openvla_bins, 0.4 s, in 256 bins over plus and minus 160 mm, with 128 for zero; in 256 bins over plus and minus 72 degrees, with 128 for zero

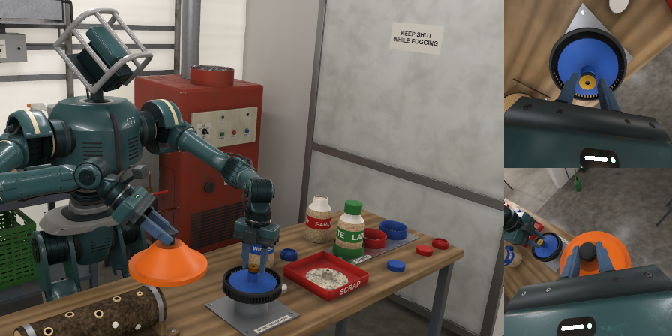R -178 146 1139, 76 64 10, -11 28 -95, 28. L 5 258 1402, -7 96 28, 92 17 -35, 38. Base. Camera 797, 6 -95 -30

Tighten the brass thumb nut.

128 128 128 128 128 128 0 128 128 128 128 128 128 0 128 128 128
